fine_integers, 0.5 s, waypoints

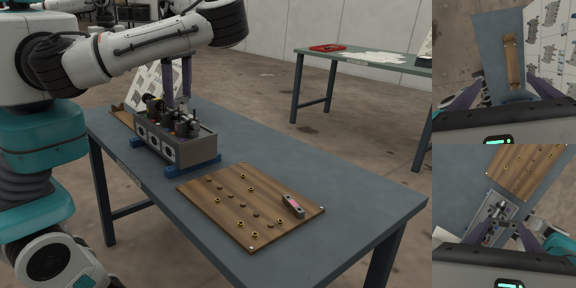R 390 -155 221, -1 -1 -100, -96 -29 1, 79. L 443 324 215, 0 0 -100, 99 -15 0, 128. Base. Camera -178 -865 504, 65 63 -43, 70 -71 1
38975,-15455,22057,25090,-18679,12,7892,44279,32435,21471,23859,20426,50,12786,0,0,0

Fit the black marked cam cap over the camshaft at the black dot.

43224,-6534,20753,20764,-23589,90,6893,44284,32448,21453,23856,20425,11,12786,1,-1,-1
